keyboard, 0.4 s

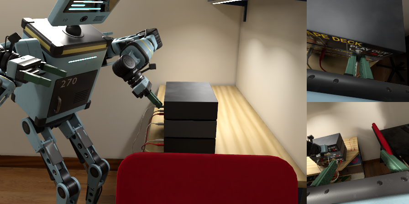R -301 193 824, 94 34 -7, -7 -1 -100, 110. L 18 365 1063, 66 75 -6, -8 -1 -100, 10. Base. Camera 551, 0 32 95, 100 1 0

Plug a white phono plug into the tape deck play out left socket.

L> z16
